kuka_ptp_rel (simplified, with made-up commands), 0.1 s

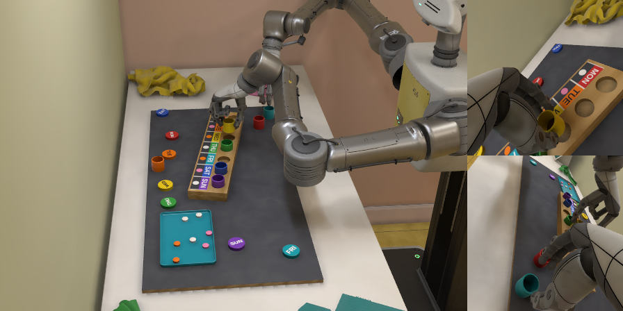R joints 65 96 -56 136 109 -49 -11, 485 -273 87, 0 0 -100, 43 90 0, 44, tips 14 21 134, 26 81 136, 6 81 136, -11 43 71. L joints 81 27 -62 107 53 -85 66, 627 -107 94, 0 0 -100, -90 44 0, 29, tips 15 -27 134, 26 -72 136, 7 -72 136, -11 -44 66. Torso joints 553. Base. Camera 748 1506 1015, -7 -84 -54, -100 8 0

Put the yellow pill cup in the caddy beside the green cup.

R: PTP_REL {A1 0.00, A2 -0.05, A3 0.00, A4 0.01, A5 -0.06, A6 0.01, A7 0.07}
R: GRIP(44.0)
L: PTP_REL {A1 0.02, A2 0.05, A3 0.04, A4 0.02, A5 0.06, A6 -0.02, A7 -0.03}
L: GRIP(14.5)
